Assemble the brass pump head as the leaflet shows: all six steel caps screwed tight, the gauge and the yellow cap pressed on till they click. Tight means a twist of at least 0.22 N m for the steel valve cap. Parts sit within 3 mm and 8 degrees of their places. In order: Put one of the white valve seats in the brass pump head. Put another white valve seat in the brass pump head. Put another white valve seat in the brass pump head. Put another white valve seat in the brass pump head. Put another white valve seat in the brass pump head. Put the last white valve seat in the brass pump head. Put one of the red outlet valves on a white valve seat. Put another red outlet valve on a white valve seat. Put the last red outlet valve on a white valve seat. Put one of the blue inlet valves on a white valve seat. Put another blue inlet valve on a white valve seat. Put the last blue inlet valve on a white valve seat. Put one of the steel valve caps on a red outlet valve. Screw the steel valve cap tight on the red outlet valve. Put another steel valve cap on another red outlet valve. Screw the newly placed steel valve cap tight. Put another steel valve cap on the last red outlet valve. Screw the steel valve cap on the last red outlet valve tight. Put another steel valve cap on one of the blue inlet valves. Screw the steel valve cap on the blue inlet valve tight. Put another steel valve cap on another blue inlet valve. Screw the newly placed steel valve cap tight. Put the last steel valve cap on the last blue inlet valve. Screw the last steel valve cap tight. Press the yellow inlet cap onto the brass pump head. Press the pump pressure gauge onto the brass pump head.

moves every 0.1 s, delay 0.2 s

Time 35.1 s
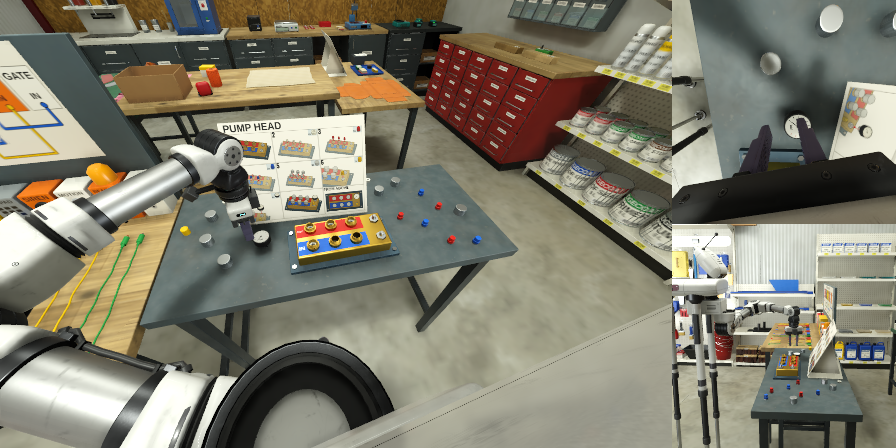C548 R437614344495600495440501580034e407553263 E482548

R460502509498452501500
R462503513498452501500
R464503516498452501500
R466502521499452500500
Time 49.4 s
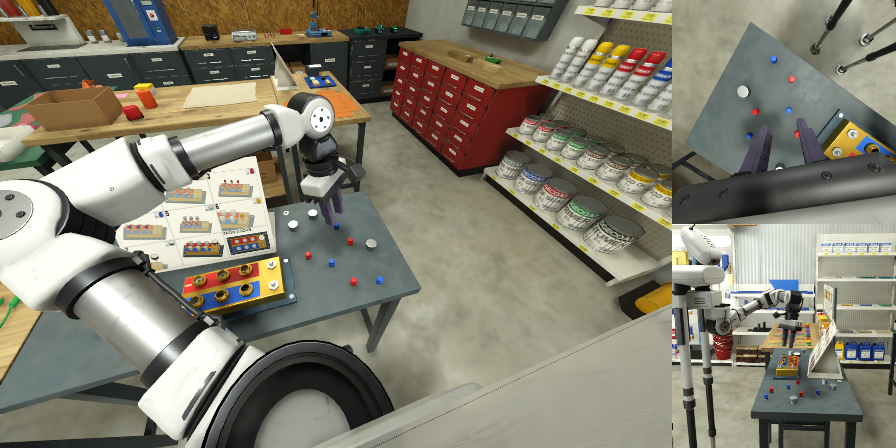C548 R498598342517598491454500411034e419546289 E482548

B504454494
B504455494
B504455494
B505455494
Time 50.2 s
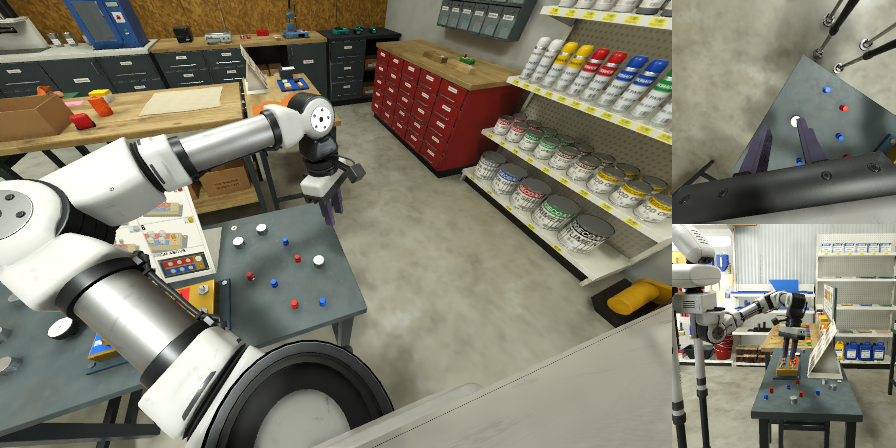C548 R498598342517598491454500411034e419546289 E482548

B504463495
B504465495
B503467496
B503469496
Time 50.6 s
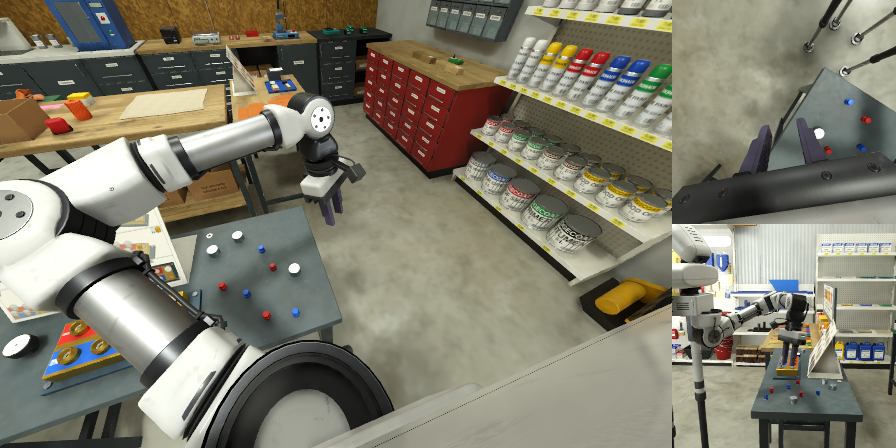C548 R498598342517598491454500411034e419546289 E482548

B503471496
B503474496
B502477497
B502479497
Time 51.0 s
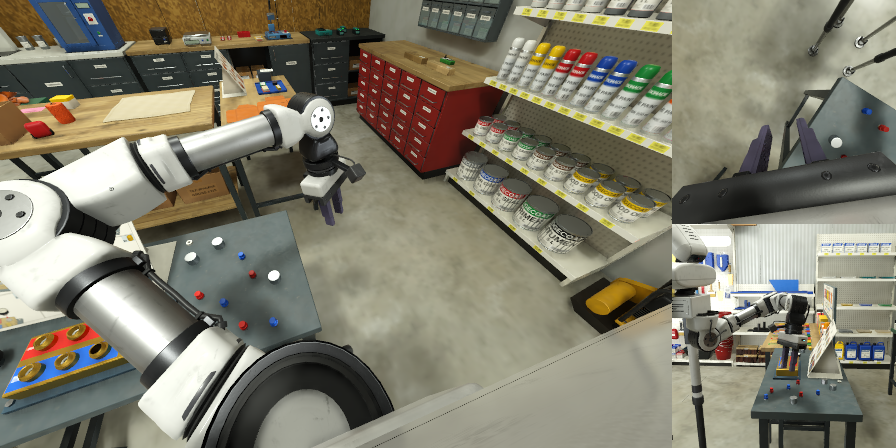C548 R498598342517598491454500411034e419546289 E482548

B502482497
B501485498
B501488498
B501490499
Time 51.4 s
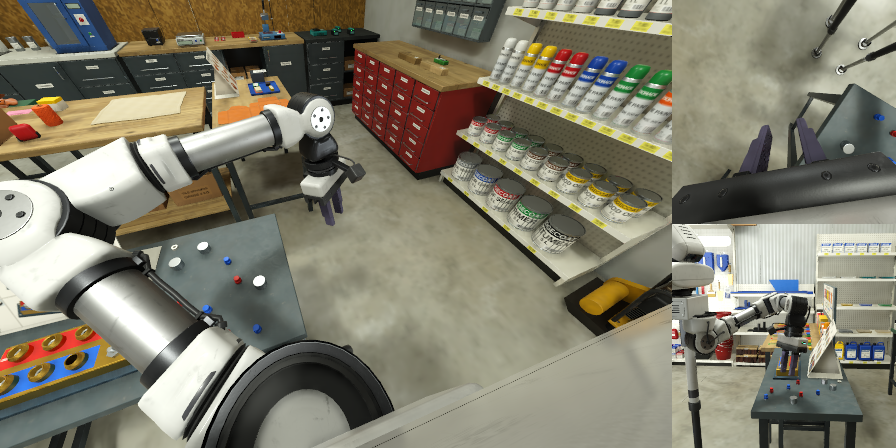C548 R498598342517598491454500411034e419546289 E482548

B501494499
B500497500
hold
hold
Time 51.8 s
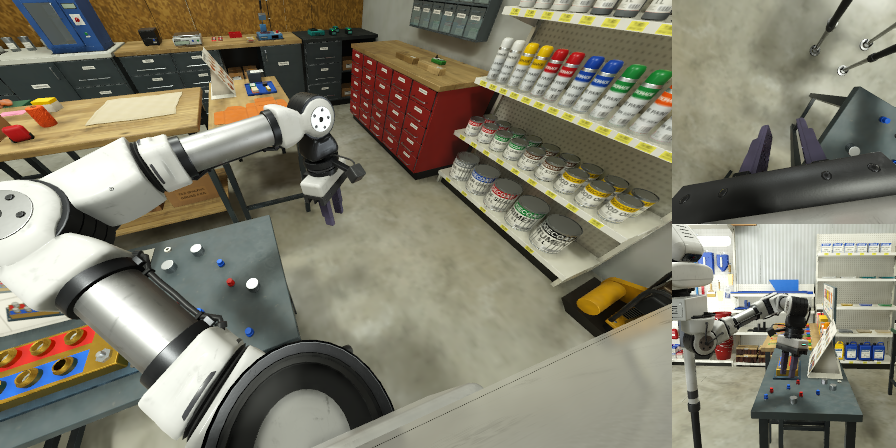C548 R498598342517598491454500411034e419546289 E482548

hold
hold
E509500
E530499
E562498
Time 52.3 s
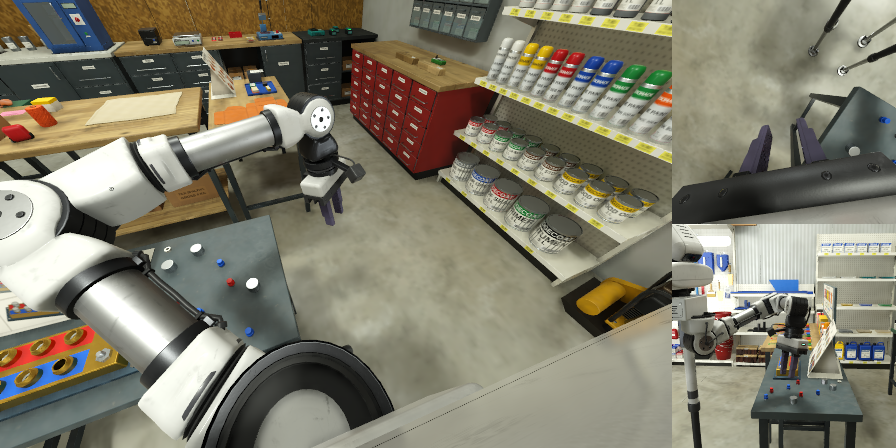C548 R498598342517598491454500411034e420546289 E482548

E596496
E624496
E642495
E648495
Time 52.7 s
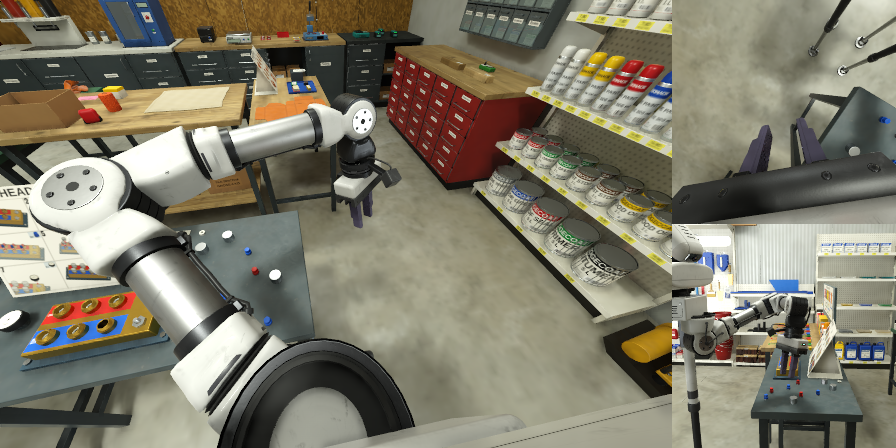C547 R528598338514598487432500427034e438546308 E498547

E642495
E623496
E594497
E558498
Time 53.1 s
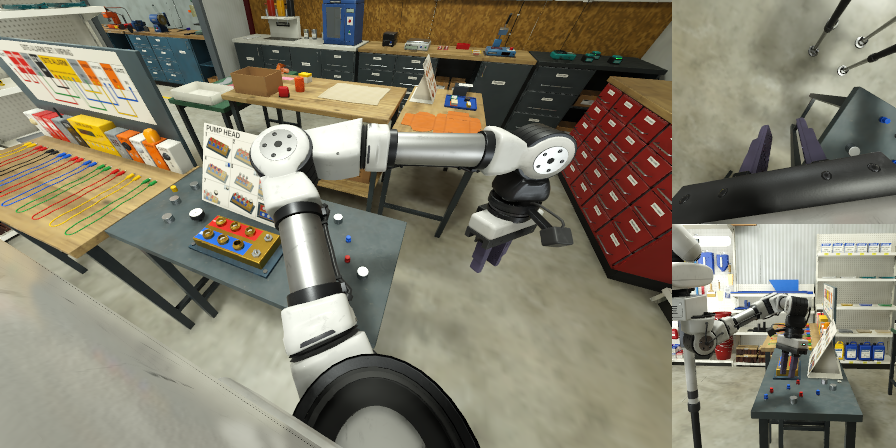C546 R585598301504598481402500479034e494547329 E533546

hold
hold
hold
hold
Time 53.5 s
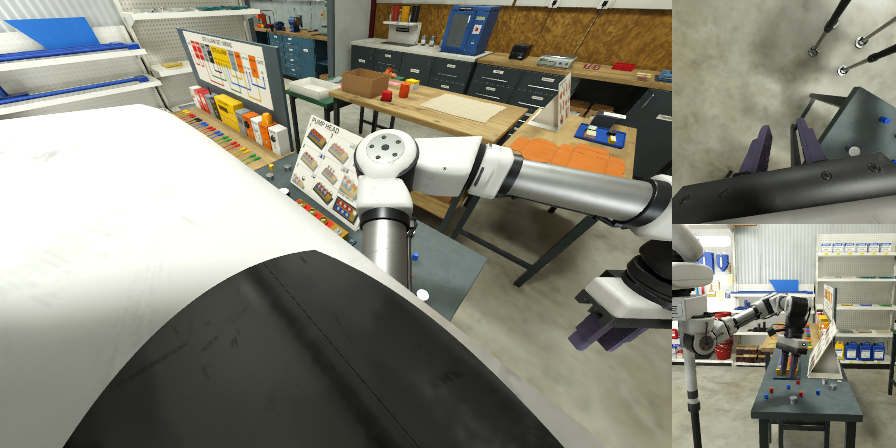C545 R600598277499598480400500505034e520547326 E548546

hold
hold
R498502508
R495505518500501500500
R491508531500508500500
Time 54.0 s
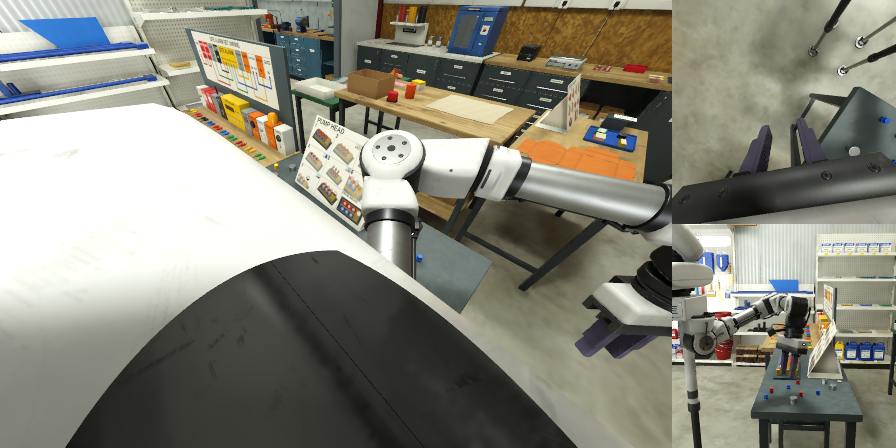C545 R600599277499598481400500506034e519547326 E548546

R487510540500517500500
R485512547499524500500
R484513551499527501500
R483514553500529501500
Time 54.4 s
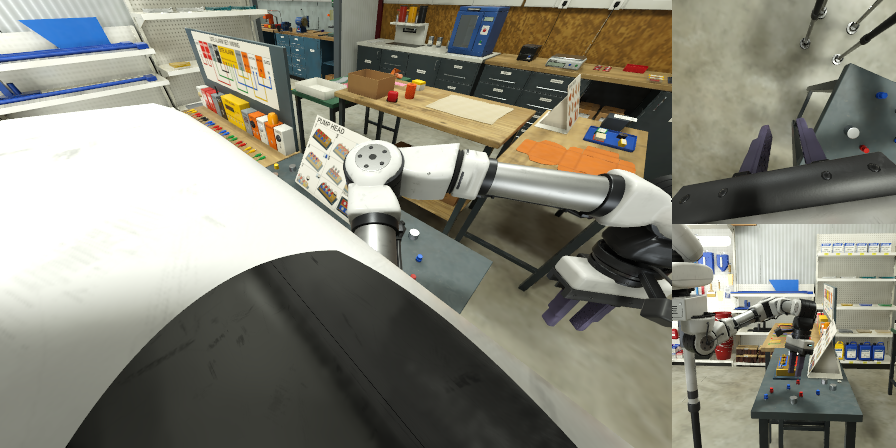C545 R596603293495598480404500527034e512554329 E548546

R483513553500530501500e487505501
R483513553500530501500e489498499
R483513554500530501500e491490497
R484513554500530501500e494497499
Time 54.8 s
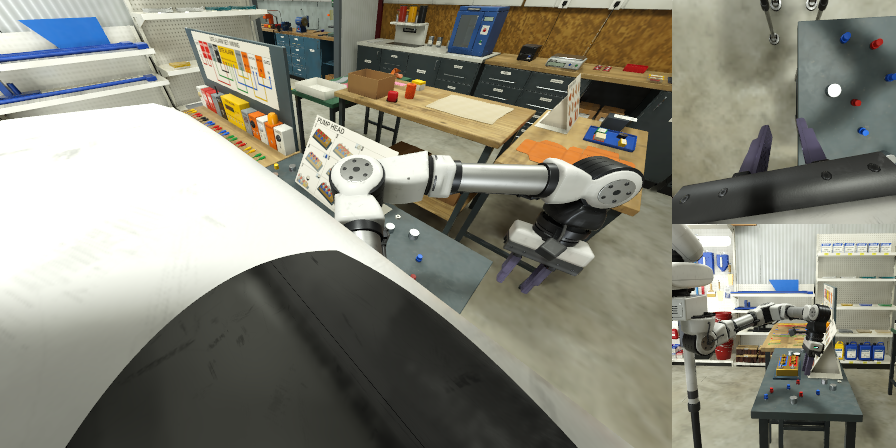C545 R588608315485597483424500565034e507558330 E548546

R484513555500530501500e496496499
R484513554500530501500e497493498
R484513554501530500500
R484513555501530500500
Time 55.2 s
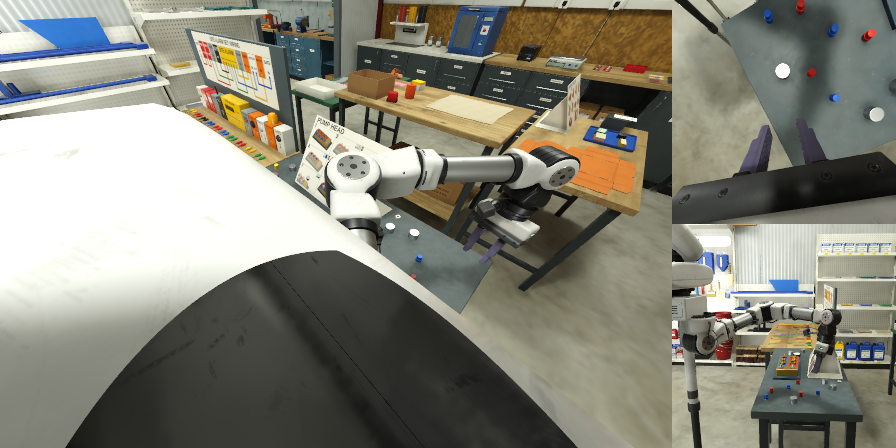C545 R581614338478597489458500591034e505556329 E548546

R484514555501530501500
R485513555501530501500
R486513554501530501500
R486513554501530501500
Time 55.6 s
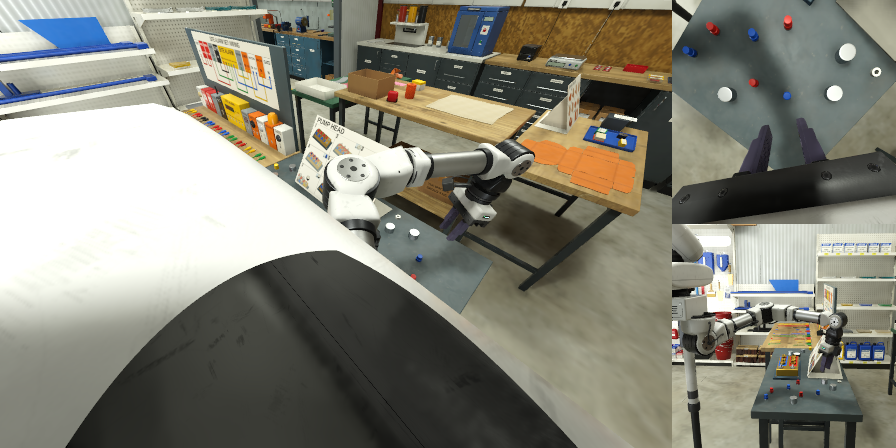C545 R575620361475597500501501600034e505559330 E548546

R486513555502530501500
R486514555502530501500
R486517553501530501500
R485522551501530501500
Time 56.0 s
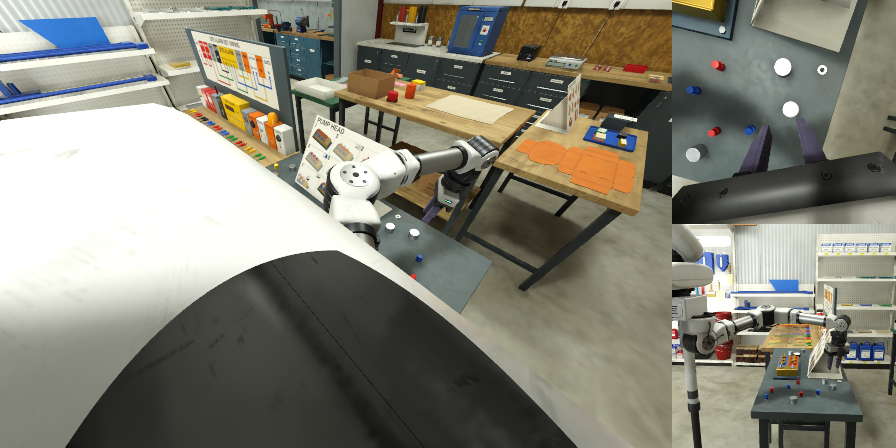C545 R568625385476596511543500590034e506563331 E548546

R484526547502528501500
R485531537502519500500
R486532526501509500500
R490527516
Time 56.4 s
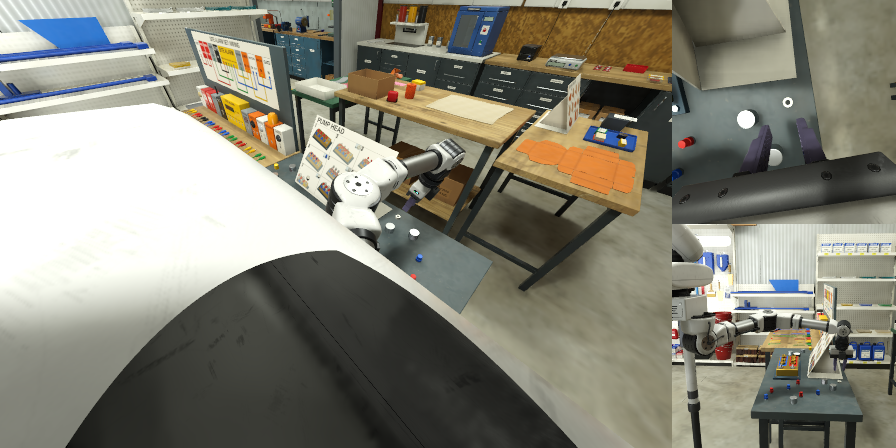C545 R561636404481596519573501569034e506570332 E548546

R493520509
R497511504
hold
hold
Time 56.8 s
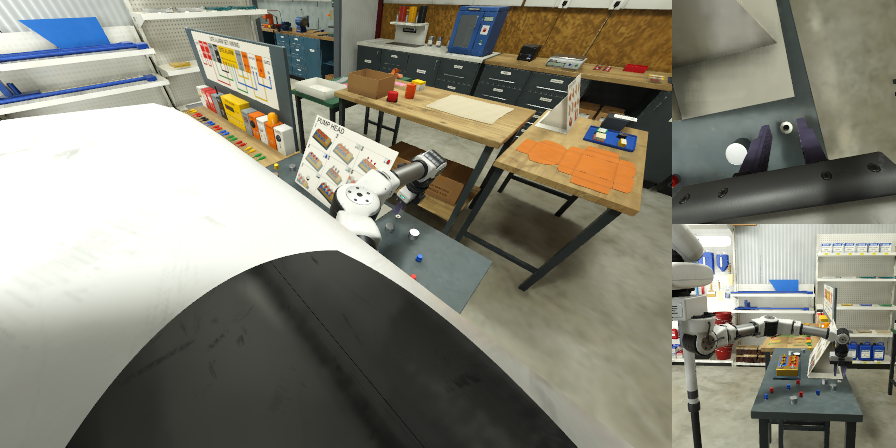C545 R558645409481596520574501567034e507575332 E548546

hold
R503504498
R505508496
R504512496
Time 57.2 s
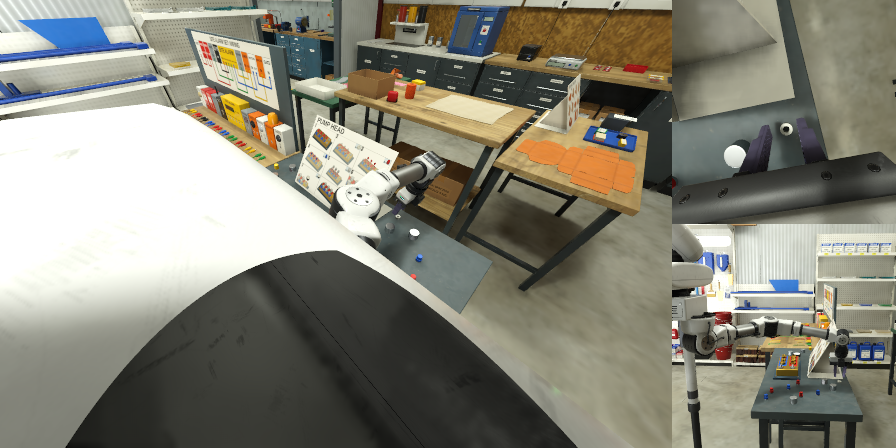C545 R558646408481596520574500567034e507575332 E548546

R502514498
R501513499
R501509500
R500504500
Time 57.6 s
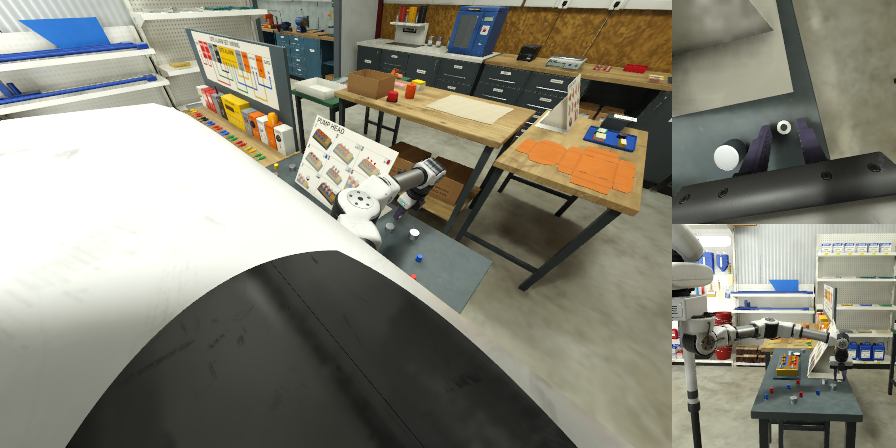C545 R559651407481596520574500567034e508578332 E548546

hold
R499500500500500500479
hold
hold
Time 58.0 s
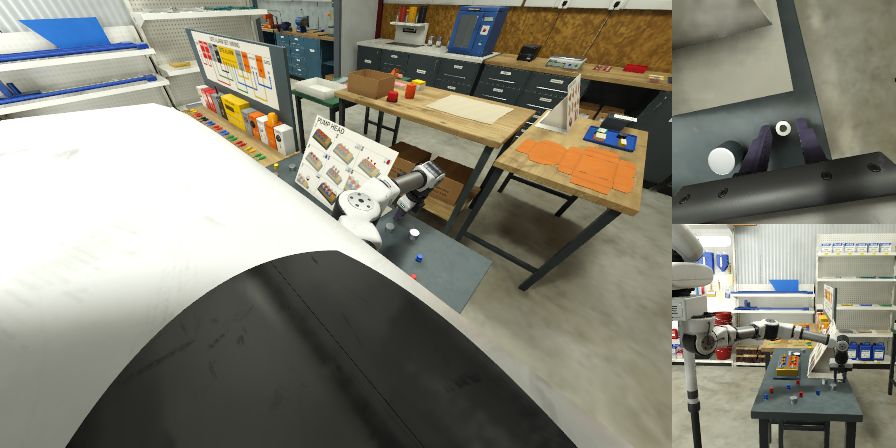C545 R559652407481596520574500567034e508579332 E548546

hold
hold
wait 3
R503493498
R506484494
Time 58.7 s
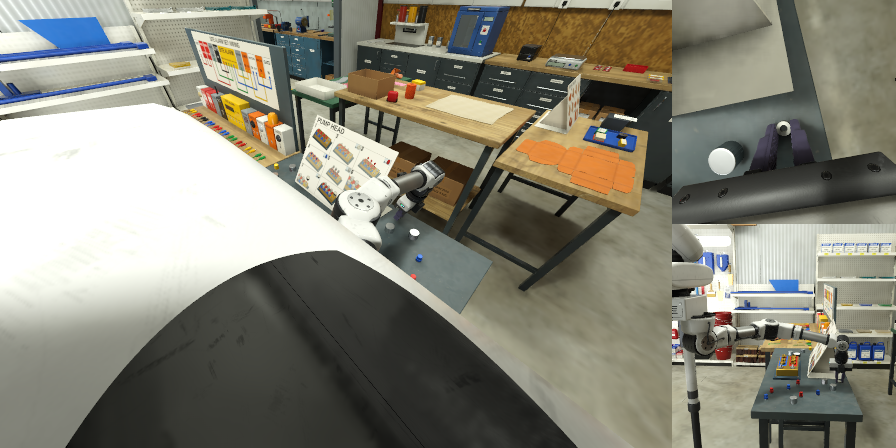C545 R559652407481596520574500567018e508579332 E548546

R505474488
R500469482
R487469476
R474475470500500500500
